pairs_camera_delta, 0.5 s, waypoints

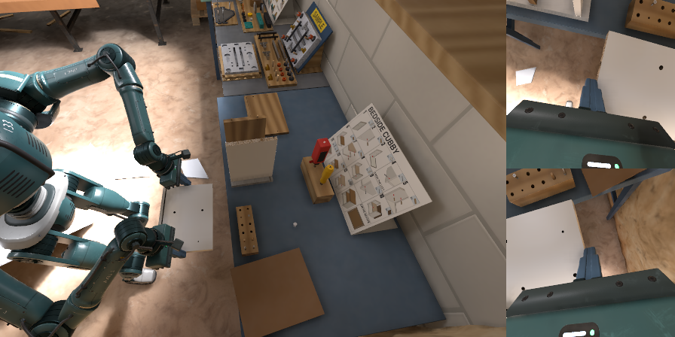R -223 267 726, 34 52 78, 7 82 -57, 0. L -245 55 871, 34 48 81, 10 84 -54, 0. Base. Camera 1712, 1 -53 -85

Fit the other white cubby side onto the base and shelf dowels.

R: position x=-1 y=-4 z=+1 rotation rx=+0.8 ry=-0.1 rz=-0.4 grip=+1 | L: position x=+0 y=+2 z=-5 rotation rx=-0.8 ry=+0.4 rz=+0.1 | base forward=+0 left=+12 turn_left=+0.1
